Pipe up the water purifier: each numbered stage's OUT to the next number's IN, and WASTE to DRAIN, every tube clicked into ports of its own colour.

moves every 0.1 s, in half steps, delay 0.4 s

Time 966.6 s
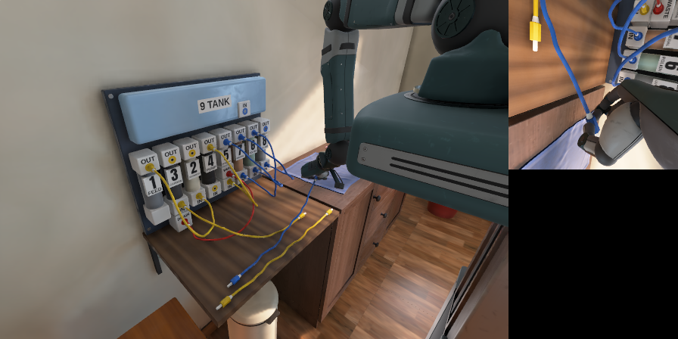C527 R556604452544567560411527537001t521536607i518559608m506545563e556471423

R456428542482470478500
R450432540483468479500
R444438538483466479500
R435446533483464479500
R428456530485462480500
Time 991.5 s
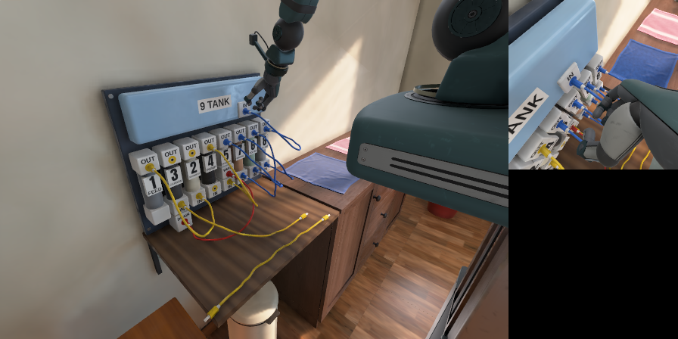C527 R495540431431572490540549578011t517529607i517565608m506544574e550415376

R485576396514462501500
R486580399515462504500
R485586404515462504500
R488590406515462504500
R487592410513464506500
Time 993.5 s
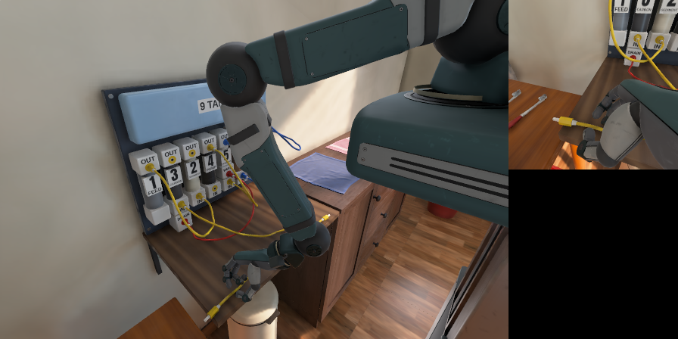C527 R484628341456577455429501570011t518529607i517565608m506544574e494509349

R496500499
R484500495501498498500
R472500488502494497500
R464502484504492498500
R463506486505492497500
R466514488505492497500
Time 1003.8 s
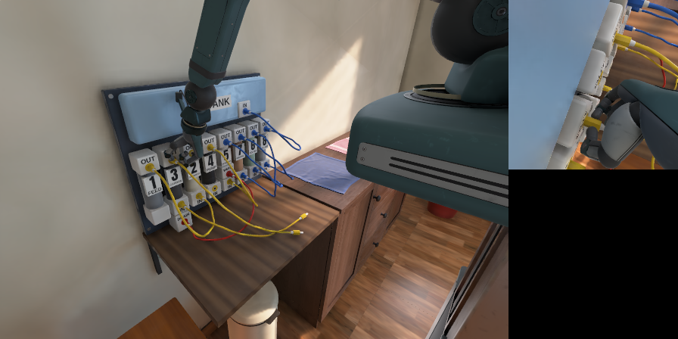C527 R438570407419558488547575546009t515530605i518563608m506544564e511445375

R597452490510486497500
R613466483514478496500m500500502
R620482481517474495500
R622498482519472495500
R621512483521472493500
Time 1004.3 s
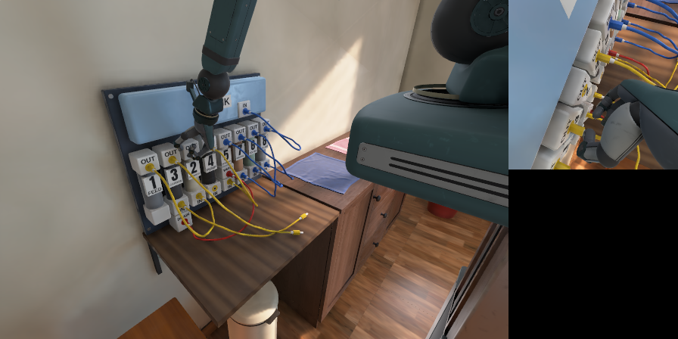C527 R452561407420559488546573550011t517528606i517565608m506543573e520434374

R616530485522470492500
R611546489522472489500
R604564491522472489500
R597576490523474487500
R589586491523474487500
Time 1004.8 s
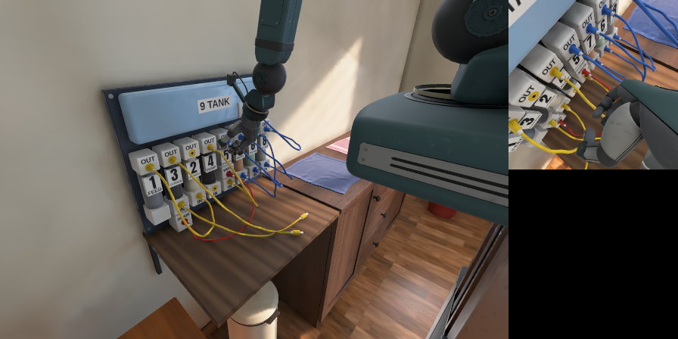C527 R484562402428566480534560573011t517528606i517565608m506543574e531426377

R582594494523476487500
R577600493524476489500
R572602493524478489500
R567604492524478489500
R565604493524478486500
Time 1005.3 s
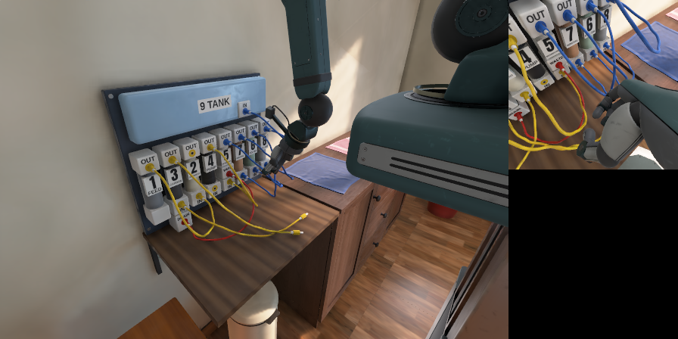C527 R510583399441578478519540590011t517528606i517565608m506543574e526446395

R563606494525478484500
R559606496527478483500
R552596498524480483500
R544580499521484483500
R532558498516488487500
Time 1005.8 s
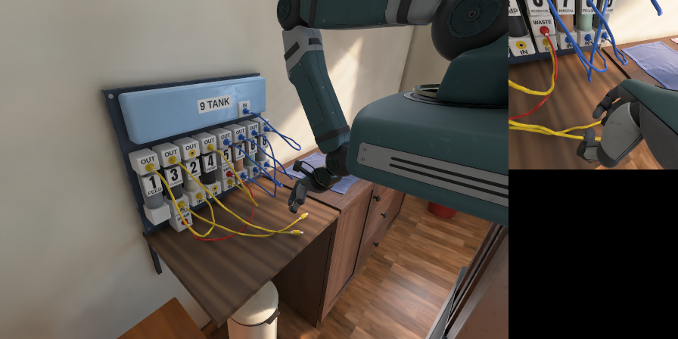C527 R527611397455588486503517599011t517528606i517565608m506543574e527485412

R521538499510492490500
R512518502
R504506501
R500500500500500500500
R500500500
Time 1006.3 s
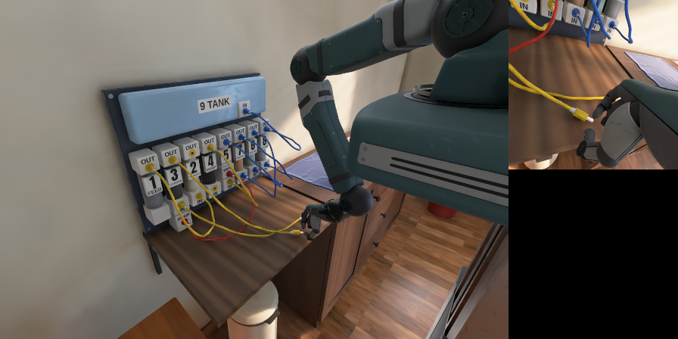C527 R538631397468595496490501599011t517528606i517565608m506543574e536509415

R499500502500498500500
R484496508501492496500
R469492514501484493500
R459498519502480491500
R461508517502480491500
R474514513501488496500
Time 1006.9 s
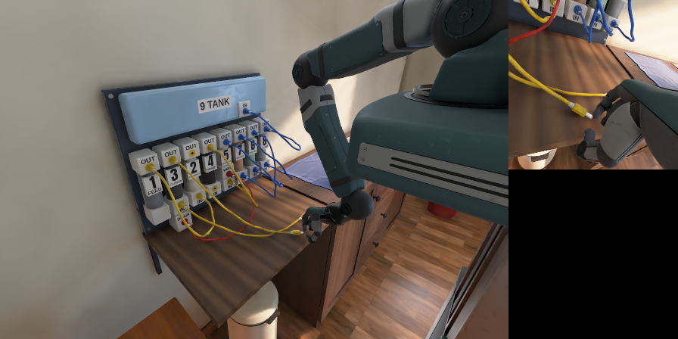C527 R537631397470595496487500599011t517528606i517565608m506543574e536509415

R488516506501494498500
R496512502
hold
hold
hold
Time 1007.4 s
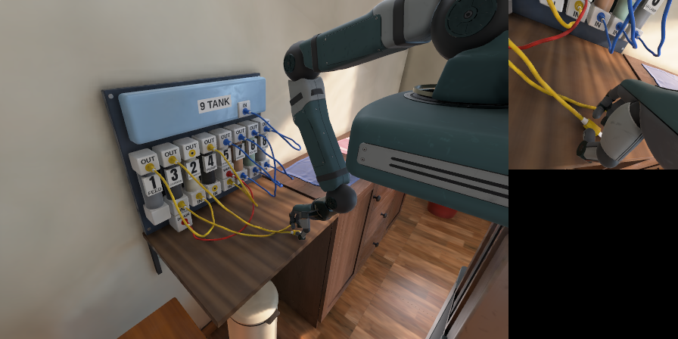C527 R530633401476597494474500596011t517528606i517565608m506543574e530505412

Rt501505500i501495500
hold
Ri500495500
Rt500502500i500495500
Ri501495500
Rt500498499i500499499
Rt500501498i500498498m500500498
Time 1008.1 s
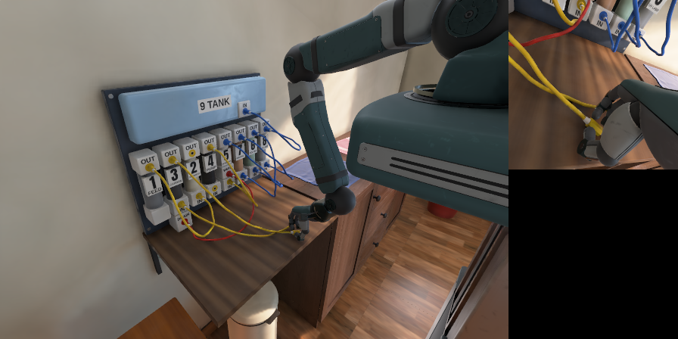C527 R530634401476597494473500596005t518532606i518561608m506543574e530506412

Rt500504497i500497497m500500497
Rm500500497
Rt501505498i501495498m500500497
R498500499501496498500i501494498m500500497
R494500501507488495500t500504499m500500497
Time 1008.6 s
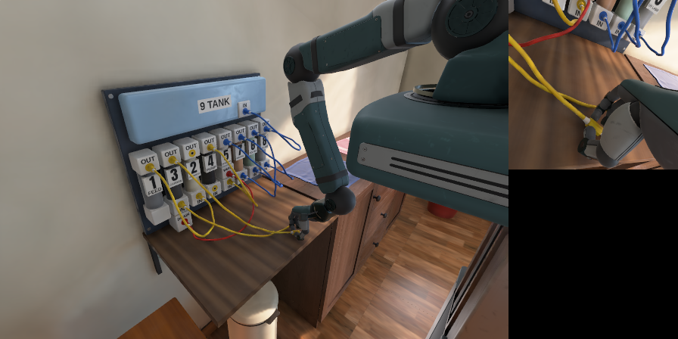C527 R530634401476597494473500596004t518532606i518558607m506543573e530506412

R489502501514476488500m500500497
R486504502522464485500m500500497
R484504500528458481500
R483502499531456481500m500500497
R484502498532456479500
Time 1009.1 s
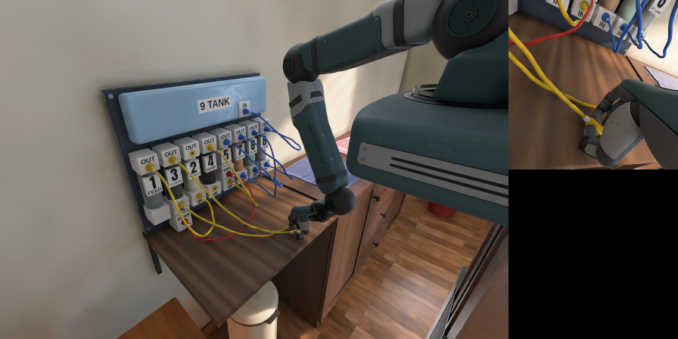C527 R529634401477597495470498595002t518534606i518558608m507543569e530506412

R486500499532456479500
R486500499532458479500m500501498
R486500499532458479500
R488500498535460479500
R490500500535460479500
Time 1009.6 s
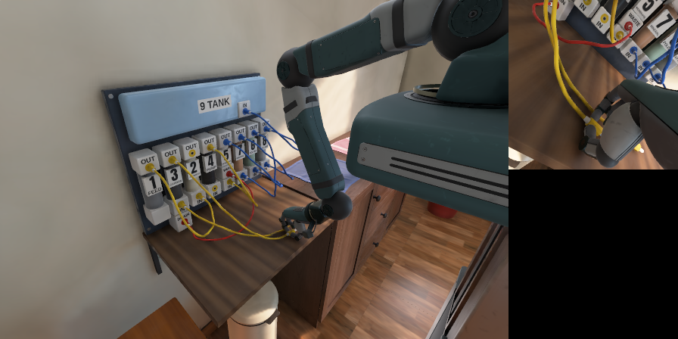C527 R526635402494598517432484572002t518534606i518558608m507543565e525509407

R491500498536462477500
R493500499537462479500
R494502498539464477500
R496502499540464478500
R497500498537468479500
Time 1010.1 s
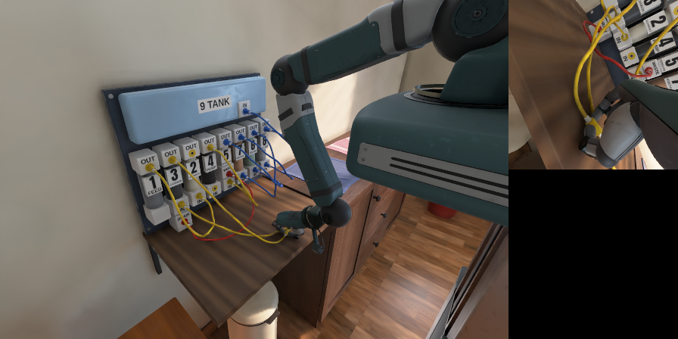C527 R523634403501589546408483536003t518533606i518558608m507544563e521513402

R497500498533472481500
R498500499523482487500
R500500500511492496500t500506497i502493497m500501500
hold
hold
